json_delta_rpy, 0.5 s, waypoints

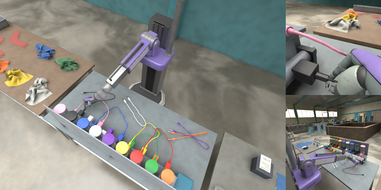R 792 -175 52, 54 3 -84, 6 -100 1, 0, tips 16 41 123, 16 60 122, 6 34 79, -8 30 74, -18 31 66. Base. Camera 1140 566 1309, -50 -26 -83, -54 84 6

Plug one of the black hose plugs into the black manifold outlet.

{"arm": {"position": {"x": 11.2, "y": 4.8, "z": 2.0}, "rotation": {"roll": 0.1, "pitch": -0.2, "yaw": -0.2}, "grip": 0.01, "thumb": {"thumb_x": 4.0, "thumb_y": 31.0, "thumb_z": -17.0}, "index": {"index_x": 5.0, "index_y": -27.0, "index_z": -11.0}, "middle": {"middle_x": 0.9, "middle_y": -1.1, "middle_z": -6.2}, "ring": {"ring_x": 0.2, "ring_y": -1.7, "ring_z": -6.9}, "little": {"little_x": 1.2, "little_y": -0.2, "little_z": -7.0}}, "base": {"forward": 0.1, "left": -0.3, "turn_left": 0.0}}
